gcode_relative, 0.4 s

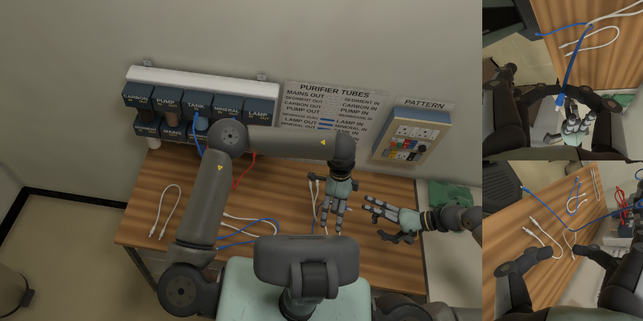R 422 -277 236, 3 76 -64, 41 58 71, 27, tips 0 -23 128, 23 102 129, 0 22 130, -23 102 130. L 438 -142 306, -17 -19 -97, 95 -31 -10, 3, tips 0 11 129, 23 -77 145, 0 -9 131, -23 -78 145. Base. Camera -131 87 1329, 56 8 -83, 17 -99 2

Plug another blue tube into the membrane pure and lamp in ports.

T1 G91 G1 X3.3 Y20.1 Z-4.3 A2.3 B6.7 C-3.4 S27.5
T2 G91 G1 X0.2 Y-0.2 Z94.5 A0.0 B0.0 C0.0 S0.0
